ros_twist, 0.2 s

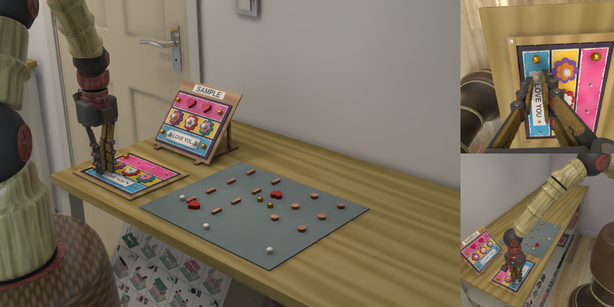R 271 631 27, 0 1 -100, 89 45 1, 13. Base. Camera 83 -966 716, 29 87 -39, 95 -32 -3

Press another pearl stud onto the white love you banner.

twist: {linear: {x: -0.001, y: -0.010, z: -0.035}, angular: {x: 0.00, y: 0.00, z: 0.00}}
gripper: {position: 0.000}
cmd_vel: {linear: {x: 0.000, y: 0.000}, angular: {z: 0.00}}
